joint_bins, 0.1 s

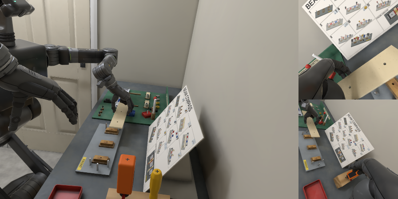R joints 110 55 -70 70 108 -93 -28, 520 -343 327, 0 0 -100, 63 78 0, 96, tips 15 -12 123, 21 106 124, 4 106 125, -13 107 122, -28 104 102. L joints 91 47 -88 119 52 -89 88, 484 177 85, 0 0 -100, -96 -27 0, 54, tips 15 -13 124, 24 -81 126, 7 -82 125, -10 -42 56, -22 -41 51. Torso joints 267. Base. Camera 846 -651 593, -23 87 -43, 94 31 11

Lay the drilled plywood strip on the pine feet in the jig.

129 128 128 127 128 127 128 255 128 128 128 128 128 128 128 128 128 128 128 128 128 128 128 130 113 127 121 129 123 134 105 128 128 128 128 128 128 128 128 128 128 128 128 128 128 128 127 128 128 128
